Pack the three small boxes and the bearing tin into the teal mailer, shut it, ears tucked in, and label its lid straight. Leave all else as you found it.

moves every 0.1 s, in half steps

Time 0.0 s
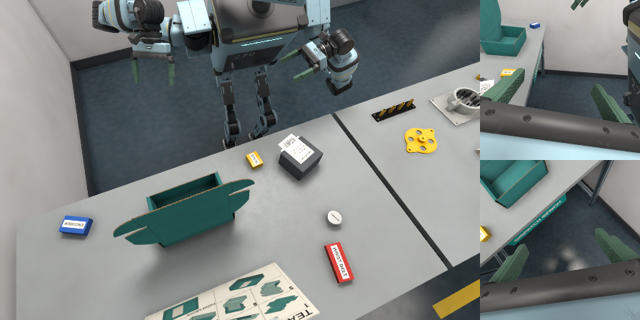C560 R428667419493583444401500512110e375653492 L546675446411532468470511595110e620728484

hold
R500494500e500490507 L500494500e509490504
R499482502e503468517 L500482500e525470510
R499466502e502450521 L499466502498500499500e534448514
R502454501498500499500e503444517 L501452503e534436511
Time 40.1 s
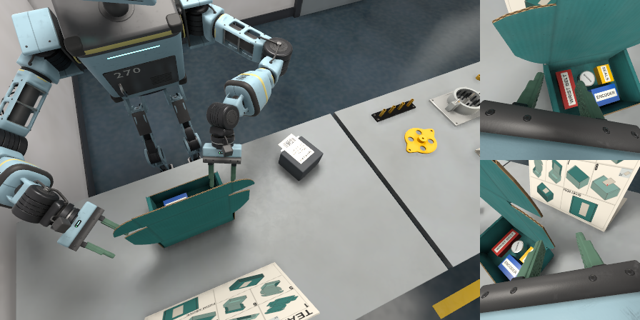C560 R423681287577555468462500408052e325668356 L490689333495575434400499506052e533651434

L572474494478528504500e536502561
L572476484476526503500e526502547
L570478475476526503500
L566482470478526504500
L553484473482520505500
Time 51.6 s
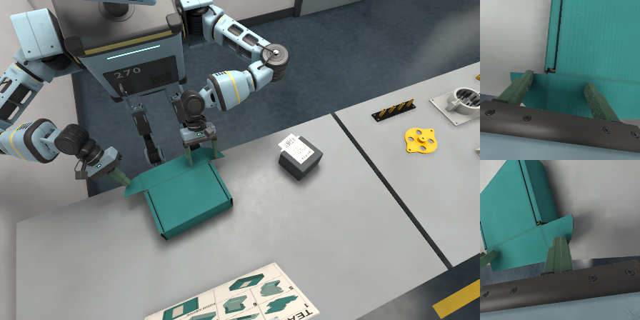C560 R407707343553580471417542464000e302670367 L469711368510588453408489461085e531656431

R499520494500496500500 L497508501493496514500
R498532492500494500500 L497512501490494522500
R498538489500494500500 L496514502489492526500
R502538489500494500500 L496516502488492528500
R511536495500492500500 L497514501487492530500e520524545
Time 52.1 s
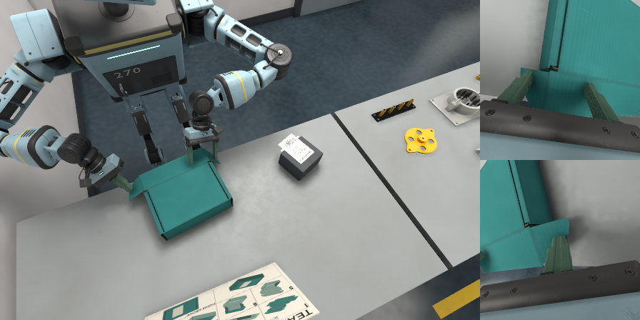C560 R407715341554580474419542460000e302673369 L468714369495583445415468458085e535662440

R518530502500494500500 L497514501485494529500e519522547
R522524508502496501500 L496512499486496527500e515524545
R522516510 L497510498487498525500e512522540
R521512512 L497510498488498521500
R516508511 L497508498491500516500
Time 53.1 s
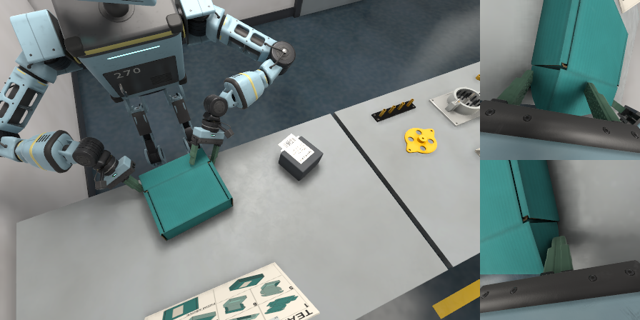C560 R414721344555580477420542458000e308678367 L466717369475569433431438462085e539670454

hold
L499504497498500503500
L499504497497500505500
L499504497497500505500
L501504498498500506500
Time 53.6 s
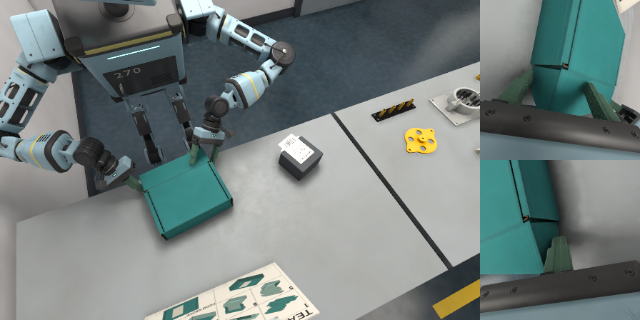C560 R414721344555580477420542458000e308678367 L466718368473567431433435463085e540671456

L501504498
L501502498500500500500
hold
hold
L501506498
L501510498
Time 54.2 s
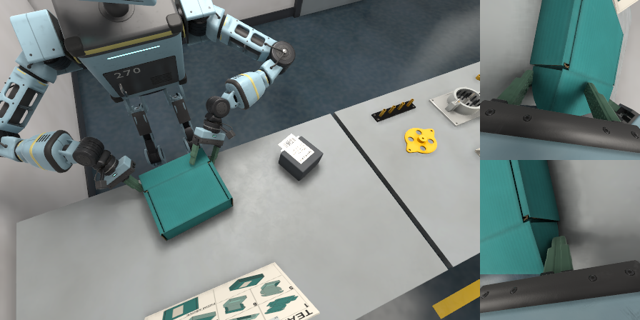C560 R414721344555580477420542458000e308678367 L466718368471566431435433464085e540671456

L501514498
L501514498
hold
L501510498503500495500
R498500499 L503510499505500493500
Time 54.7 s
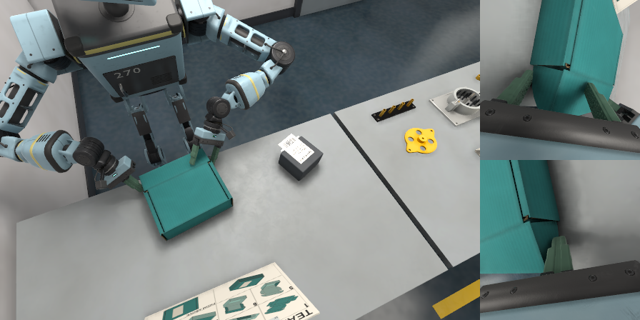C560 R414721344555580477420542458000e308678367 L466718368471565430434433465086e540672457

R497500498 L503510499506500492500
R497500498 L503508499507500490500
R497500498 L503508499508498491500
R498500496 L503510499507498493500
R498500496
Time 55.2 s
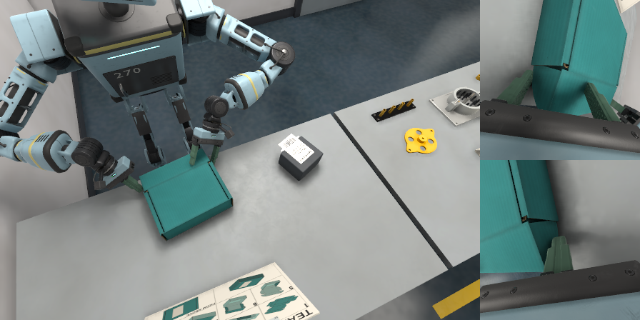C560 R413721344555580477420542458000e307678367 L466718368473568432432437463085e539671455

R498502496 L502514497503500495500
R497502498 L502516497
hold
R499500497
hold
hold
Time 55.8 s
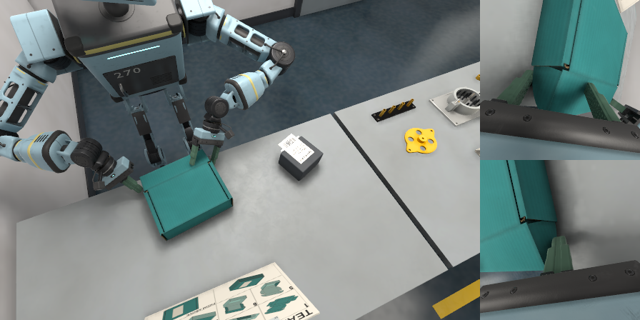C560 R413721343555580477420542458000e306677367 L466718368473568432431437464085e539671455

R497478498497494501500e496480495 L503512499506498495500
R493454495495488504500 L503512499507498490500
R496432492493482507500 L503510499509500487500
R506424487492476509500 L503510499510500485500e495486472
R544436479489466512500 L504508498511498484500
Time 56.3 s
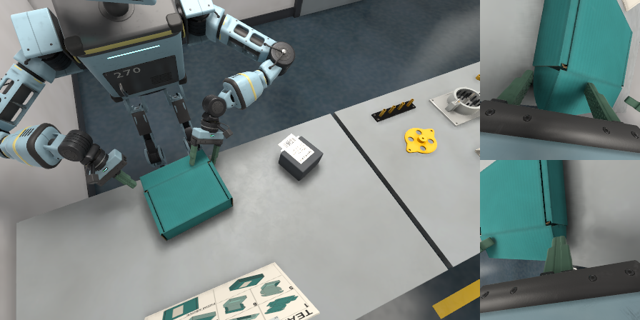C560 R412707342554581479425536445000e307670364 L467718368477571434428442462085e539669452

R584458473486458517500 L506506499514498480500
R607474474483456518500 L506506499515500479500
R611482477483458515500e623478458 L504504501514500476500
R607494482485460514500 L503504499515498474500
R607504486487464513500 L503504499515498474500
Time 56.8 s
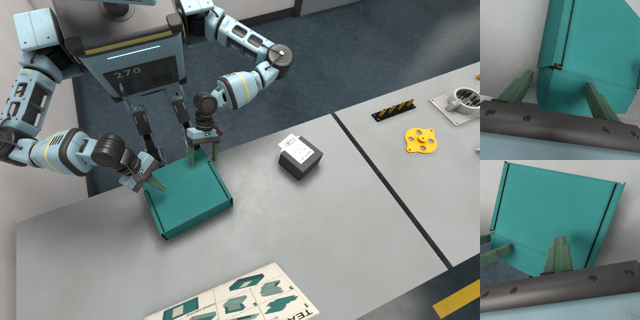C560 R443700336547587488452514413000e338664352 L468716369493581442419462456085e536665443

R608514492488468511500 L503504499516500477500
R604520496488470511500 L501504498516500477500
R597520496489472509500 L501504498514500476500e476480454
R585520496490476508500 L501506498513500477500
R561522496492484504500 L501506498512500482500
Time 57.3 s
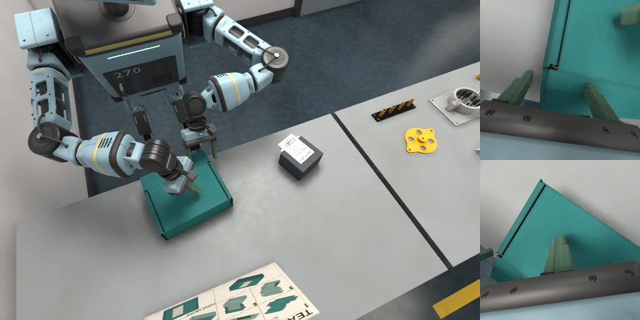C560 R469705335541591492476502403000e369662354 L468714369508586450413482454084e531660433

R537528496493490503500 L501506498510500485500
R517530497497496501500 L499508497508498488500
R507530497 L498510499506498492500
R501520498 L499516502
R499520497 L497524505502500497500
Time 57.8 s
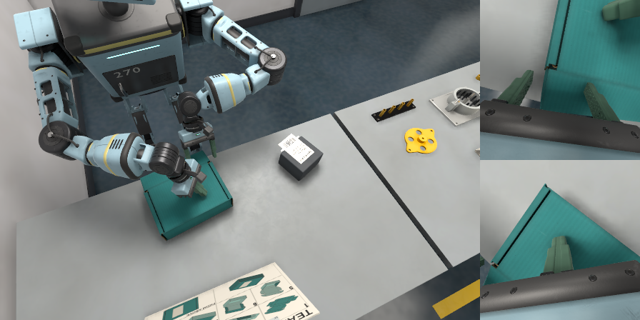C560 R472709335542590491479500402000e375663356 L468713369514587452413488452085e529659430

L496534509501502496500
L497540512502502494500
L500546514502502494500
L504556512505502493500
L508562506507500493500e491520496
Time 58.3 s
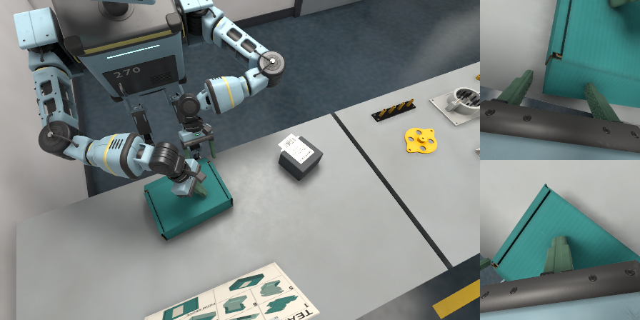C560 R472709335542590491479500402000e374663356 L467720372514584447412486454085e529664431

L512556496507500493500e488514492
L516546487506498492500
L518538481506498492500
L518516474500498493500
L519508476
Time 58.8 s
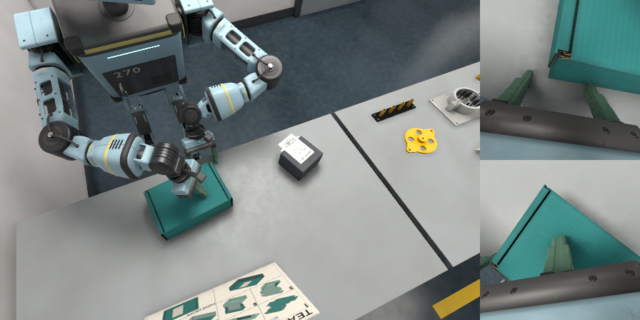C560 R472709335542590491479499402000e374663356 L469727369517583447411490455085e528667431

L519506476
L517504475497496498500
L515504479
L512504482
hold
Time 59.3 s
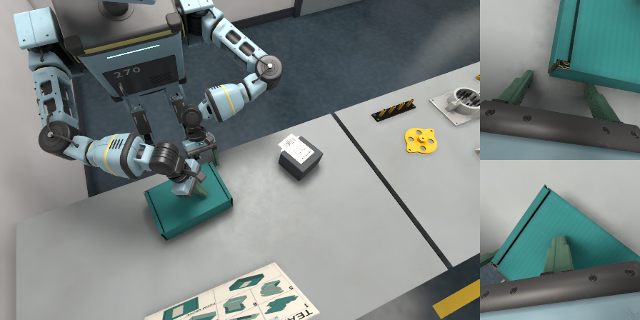C560 R472709335542590490479499402000e374663356 L470727368518583448412491454085e527666430

hold
hold
L507490500
R500518500 L506476516496498499460
R500500500 L509462533496500502460
R497480498 L518452541495500507460e534472538
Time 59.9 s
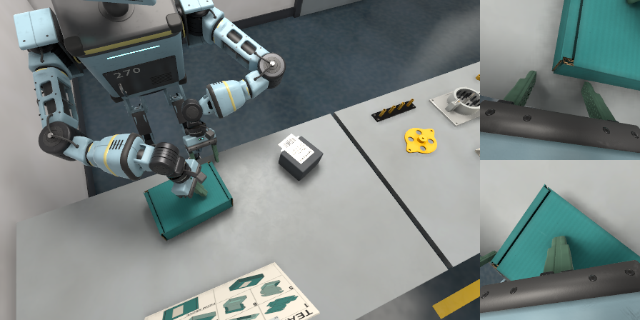C560 R472708335541591491479500402000e375663356 L471723371518582446412490454068e530665433

R485460490 L542442538493500510462e551460567
R467456477501500503500 L563438531490500515500e560462600
R446470463 L585452522489494519500e560464621
R432488451502498504500 L600470517490488522500
R424494445501498506500 L602480524487486523500
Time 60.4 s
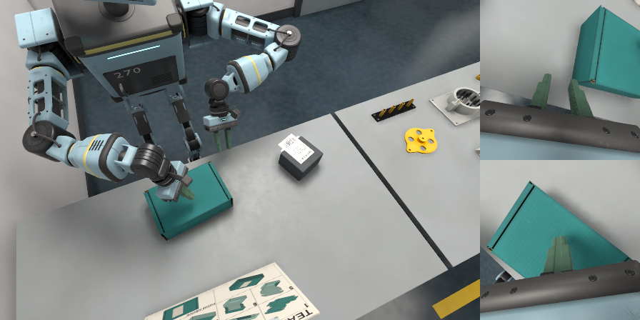C560 R461700327539592492480500402000e366659353 L490709379508579440417472452030e544655461

R426494449501500506500 L600484535484486523500
R441496462502500504500 L596486544483486525500
R459498472 L596488547480486525500
R481500485 L596492544475488526500
L596492544471488528500
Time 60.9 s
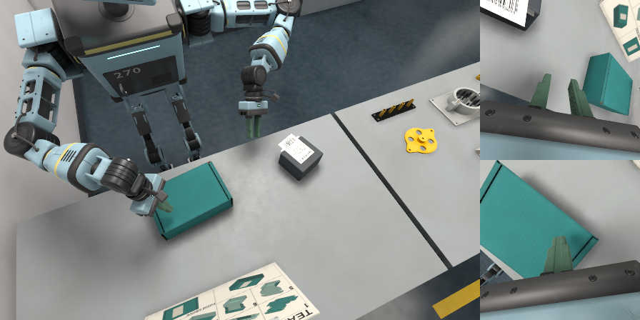C560 R448699318537593492480500402000e357658351 L514705389500570428432448449030e545650500

R500500500 L597494542468486532500
L597496540466484532500
L589494537468484529500
L579494537473484525500
L559494531480486518500
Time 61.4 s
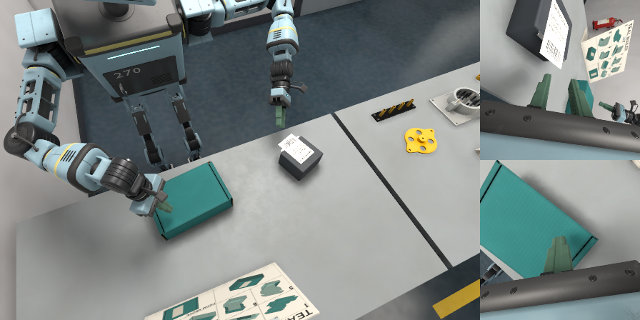C560 R448699317537593493480500402000e357658351 L541704401496543410461416462030e538644519

L540494520487490513500
L519496511
hold
hold
hold
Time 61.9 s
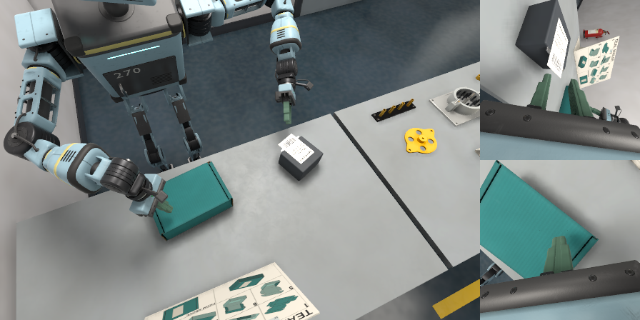C560 R448699317537593492480500402000e357658351 L547703404498537407467412466030e537643521

L501506496494498505500e503506495
L500512493487498513500
L498518489481498521500
L499522487476496527500
L499524487474496531500
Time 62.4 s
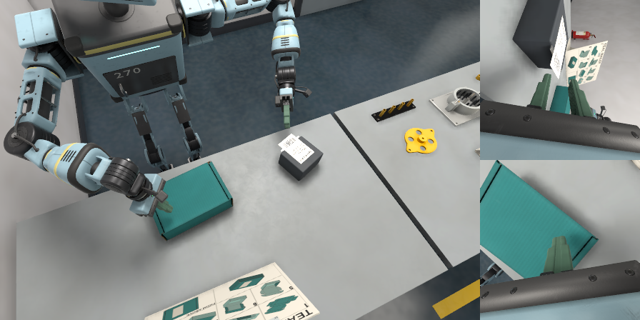C560 R448699317537593492480500402000e357658351 L547706402496523403482404478030e539647516

L501524488474496531500
L502520487477496526500
L503516485483496518500
L506510477490498510500
L509504470497500505500
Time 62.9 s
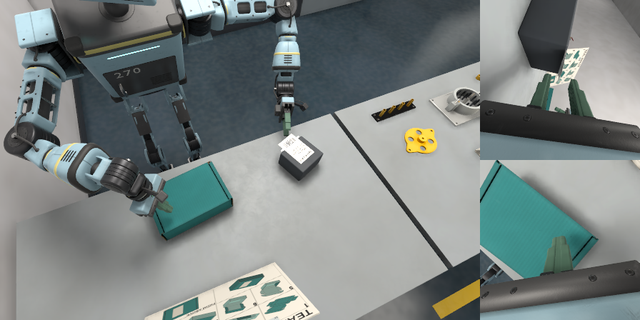C560 R448699317537593492480500402000e357658351 L548711398496504400503400496030e543653505

L510502468499500502500
L509500472500500500470
L506500485
hold
hold
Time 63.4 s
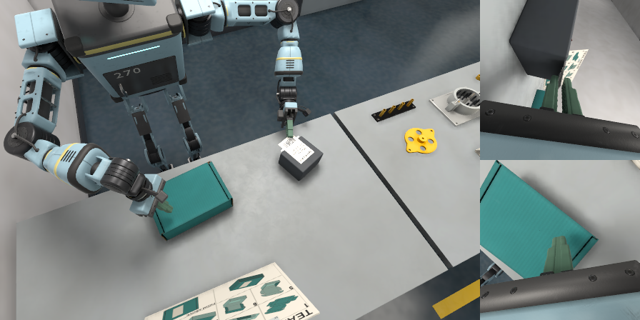C560 R448699317537593492480500402000e357658351 L550711392496504400503400496008e545654501

hold
hold
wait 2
L500500500
L500482500
L500460500
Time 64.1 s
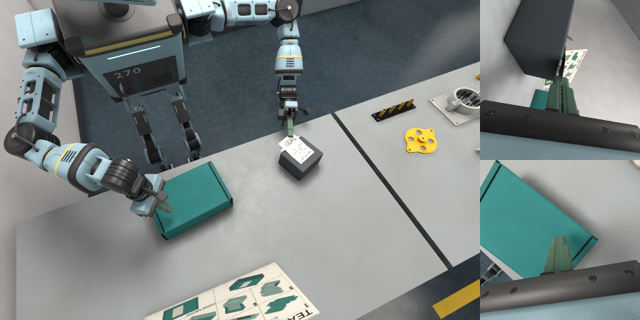C560 R448699317537593493480500402000e357658351 L550709392496504400503400496000e544654502

L499446502
L497444501
L484448491
L465456481501502503500
L439474468502504504500
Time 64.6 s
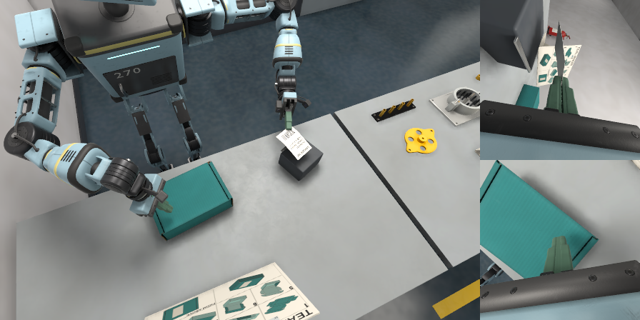C560 R448699317537593493480500402000e357658351 L544695389495504400504400496000e543650508

L416490457503506502500
L403498450503508502500
L401498449503508502500
L403498450503508502500e513512439
L403498450503506502500
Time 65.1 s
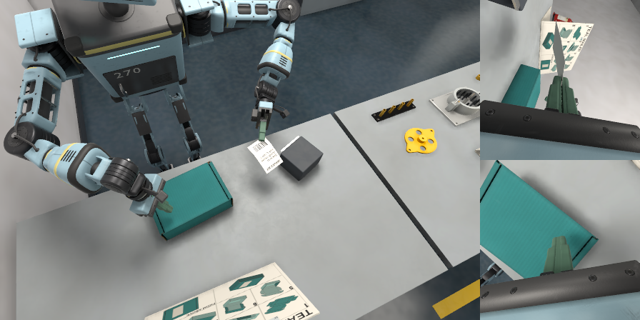C560 R448699317537593492480500402000e357658351 L518694376487507401506401492000e546653496

L403496450503506502500
L402500452505508503500
L405498452505508503500
L403498450503506502500e497508406
L401498449503506502500e489504396
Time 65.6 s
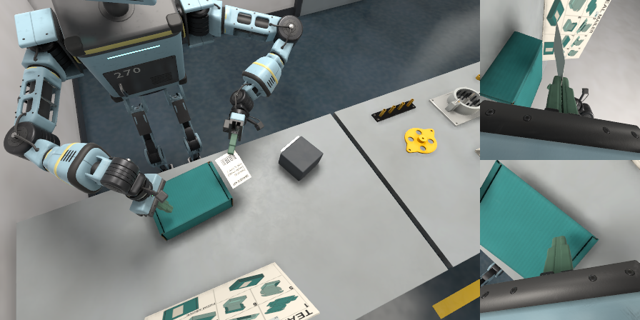C560 R448699317537593492480500402000e357658351 L493693364481510402508401488000e546657473

L401498449505508503500e482502395
L403500450505508503500
R500500500 L405498452503506502500
L405498454503506502500e462504403
L413498457503506502500e460500414
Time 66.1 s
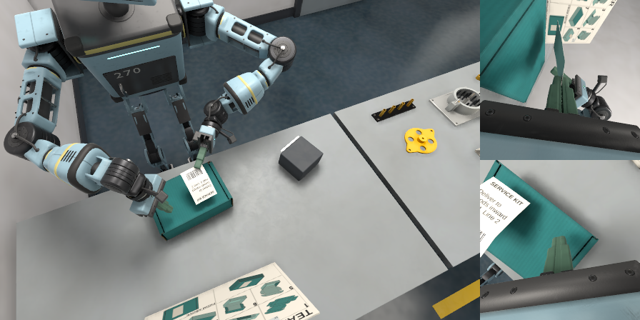C560 R448699317537593493480500402000e357658351 L464693349474514405509402483000e539659445

L437506469503504502500e467502439
L462512481
L483510493502502501500
hold
hold
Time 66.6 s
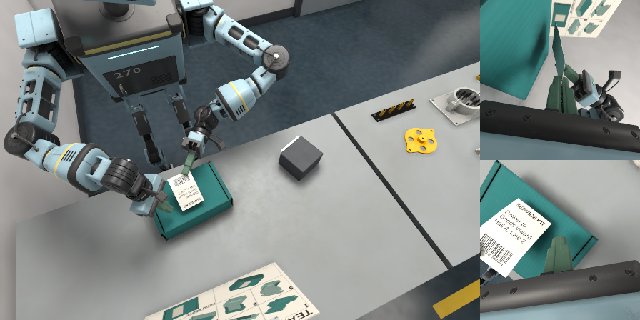C560 R448699317537593493480500402000e357658351 L457695345472515405510402482000e533660436

hold
R517502507 L502516497
R535504517 L503532495500502500500
R547506523 L502536501
R552508523 L500532507
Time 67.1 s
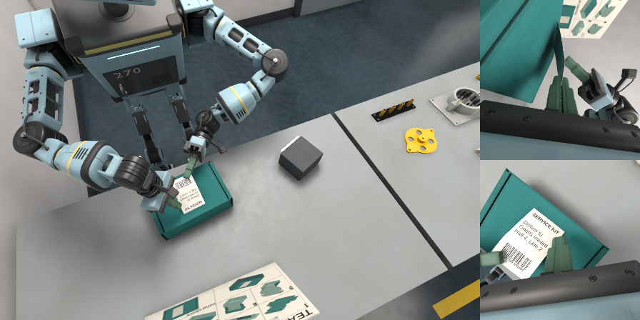C560 R456700321537593493480500402000e362658352 L457701345471515406510402481000e532664436

R547514523 L496530509
R538520519 L495524507
R529524515 L498514503
R524526511
R513526506
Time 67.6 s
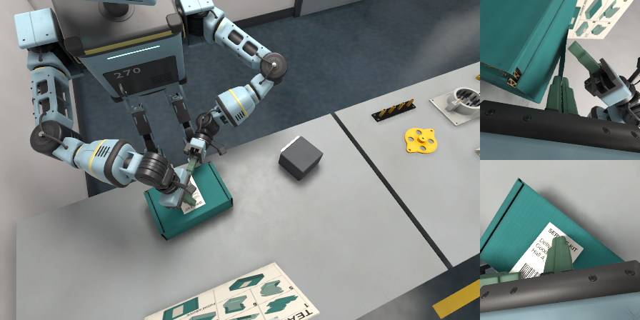C560 R465706326537593493480500402000e371660355 L456705346471515406510402482000e532668437

R503524502
R498520499
R500514500 L500500500500500500514
R498512499499500502500
L500500500
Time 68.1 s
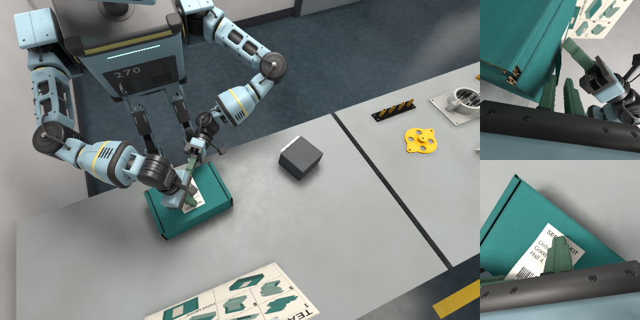C560 R465708326537593492480499402000e372662355 L456705346471515406510402482014e532668437

hold
hold
hold
hold
hold
L500500500
